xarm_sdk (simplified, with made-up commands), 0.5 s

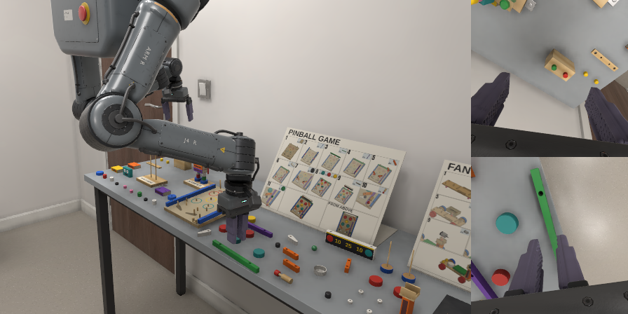R 145 -331 64, 1 0 -100, -99 13 -1, 21. L 434 301 251, 22 6 -97, -43 90 -4, 94. Base. Camera -486 -938 536, 68 67 -28, 71 -71 3
right.set_servo_cartesian([145.4, -331.2, 64.1, -179.6, 0.3, -97.7])
right.set_gripper_position(188)
left.set_servo_cartesian([433.8, 301.2, 251.2, -177.9, 12.8, -153.7])
left.set_gripper_position(850)
base.move(0.0, 0.0, 0.0)

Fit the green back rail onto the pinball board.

right.set_servo_cartesian([140.1, -346.8, 48.3, -180.0, 0.0, -94.0])
left.set_servo_cartesian([433.8, 302.0, 251.4, -177.9, 12.9, -153.7])
base.move(0.0, 0.1, 0.0)
